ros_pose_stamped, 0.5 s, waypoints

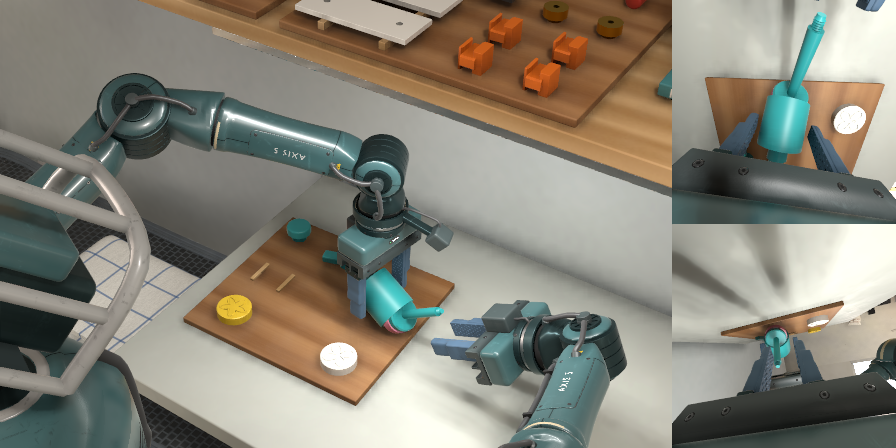R 556 -56 72, -19 86 -48, -97 -23 -1, 31. L 548 79 53, 0 0 -100, -99 -15 0, 70. Base. Camera -102 -718 1007, 46 63 -63, 80 -60 -1
right_pose: {position: {x: 0.5564, y: -0.0560, z: 0.0722}, orientation: {x: -0.675, y: 0.532, z: 0.397, w: 0.322}}
right_gripper: {position: 0.0314}
left_pose: {position: {x: 0.5482, y: 0.0787, z: 0.0533}, orientation: {x: -0.758, y: 0.652, z: 0.002, w: 0.000}}
left_gripper: {position: 0.0697}
base: {forward: 0.0000, left: 0.0000, turn_left: 0.000}

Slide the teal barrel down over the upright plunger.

right_pose: {position: {x: 0.5562, y: -0.0559, z: 0.0736}, orientation: {x: -0.677, y: 0.532, z: 0.395, w: 0.320}}
left_pose: {position: {x: 0.5548, y: 0.0970, z: 0.0947}, orientation: {x: -0.791, y: 0.612, z: 0.002, w: 0.000}}
left_gripper: {position: 0.0426}
base: {forward: 0.0000, left: -0.0001, turn_left: 0.000}
